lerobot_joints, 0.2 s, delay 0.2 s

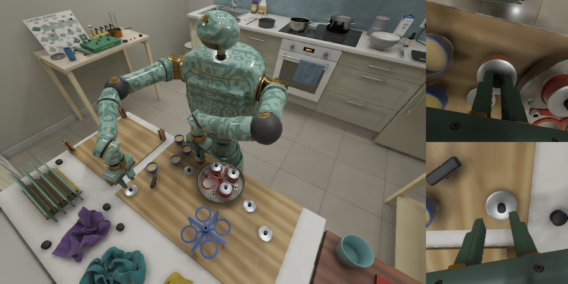R joints 103 22 -105 66 -109 94 -80, 602 -165 80, 0 0 -100, 100 8 0, 32. L joints 113 13 -113 122 113 -79 121, 336 26 68, 2 0 -100, 13 99 0, 12. Torso joints 297. Base. Camera 808 335 773, -60 -31 -74, -46 89 0
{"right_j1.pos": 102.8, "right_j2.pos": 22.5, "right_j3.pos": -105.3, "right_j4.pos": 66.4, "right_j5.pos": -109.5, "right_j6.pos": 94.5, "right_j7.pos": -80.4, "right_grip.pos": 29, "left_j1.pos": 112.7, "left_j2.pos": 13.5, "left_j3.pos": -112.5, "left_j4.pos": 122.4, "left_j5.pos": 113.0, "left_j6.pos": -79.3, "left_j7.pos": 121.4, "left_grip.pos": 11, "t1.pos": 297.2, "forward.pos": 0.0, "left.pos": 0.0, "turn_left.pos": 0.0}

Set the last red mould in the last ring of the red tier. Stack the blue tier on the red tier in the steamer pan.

{"right_j1.pos": 103.0, "right_j2.pos": 22.6, "right_j3.pos": -105.3, "right_j4.pos": 66.8, "right_j5.pos": -109.5, "right_j6.pos": 94.5, "right_j7.pos": -80.1, "right_grip.pos": 29, "left_j1.pos": 114.9, "left_j2.pos": 15.2, "left_j3.pos": -110.1, "left_j4.pos": 123.3, "left_j5.pos": 117.5, "left_j6.pos": -81.4, "left_j7.pos": 120.5, "left_grip.pos": 0, "t1.pos": 296.7, "forward.pos": 0.0, "left.pos": 0.0, "turn_left.pos": 0.0}
